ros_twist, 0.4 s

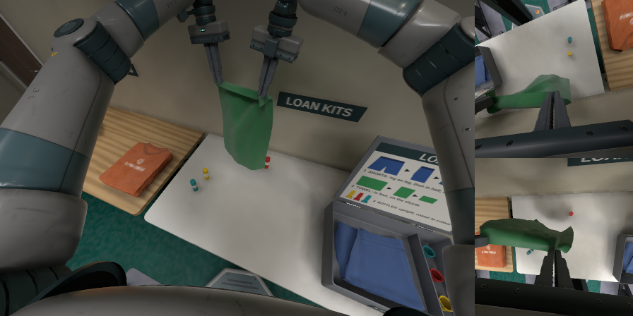R 673 -4 556, 5 13 -99, -39 -91 -14, 4. L 748 164 557, -7 -15 -99, 39 91 -17, 4. Base. Head 7 49. Camera 144 19 819, 65 8 -76, 12 -99 0

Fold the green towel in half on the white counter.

right_twist: {linear: {x: -0.015, y: -0.015, z: 0.007}, angular: {x: 0.00, y: -0.01, z: 0.00}}
right_gripper: {position: 0.000}
left_twist: {linear: {x: -0.015, y: -0.015, z: 0.010}, angular: {x: 0.00, y: -0.01, z: 0.00}}
left_gripper: {position: 0.000}
cmd_vel: {linear: {x: -0.002, y: -0.004}, angular: {z: -0.005}}
head: {pan: 0.00, tilt: 0.00}
